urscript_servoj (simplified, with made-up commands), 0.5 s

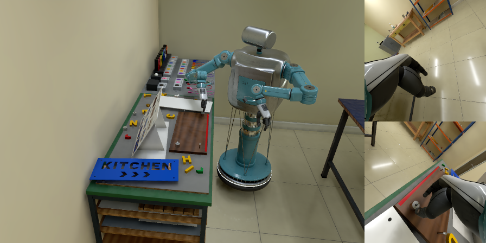R joints 33 51 -25 131 56 -79 12, 434 -205 910, 0 0 -100, 78 62 0, 23, tips 15 20 124, 15 74 125, 6 44 70. L joints 95 39 -93 119 61 -115 137, 468 226 937, 0 0 -100, -46 -89 0, 24, tips 16 -19 125, 15 -74 126, 7 -43 74. Torso joints 270. Base. Camera 1955 671 1820, -71 -49 -50, -58 82 2
right: servoj([0.5793, 0.8944, -0.4417, 2.2823, 0.9828, -1.3751, 0.2136])
right: rq_move(193)
right: set_thumb([0.015, 0.020, 0.124])
right: set_index([0.015, 0.074, 0.125])
right: set_middle([0.006, 0.044, 0.070])
left: servoj([1.6611, 0.6842, -1.6219, 2.0685, 1.0584, -2.0118, 2.3918])
left: rq_move(191)
left: set_thumb([0.016, -0.019, 0.125])
left: set_index([0.015, -0.074, 0.126])
left: set_middle([0.007, -0.043, 0.074])
set_torso([0.270])
set_base([0.000, 0.000, 0.0000])

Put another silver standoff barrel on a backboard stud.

right: servoj([0.5792, 0.9372, -0.3873, 2.2366, 1.0064, -1.3679, 0.2333])
right: rq_move(186)
right: set_thumb([0.015, 0.018, 0.124])
right: set_index([0.015, 0.075, 0.125])
right: set_middle([0.006, 0.044, 0.074])
left: rq_move(189)
left: set_middle([0.007, -0.044, 0.073])
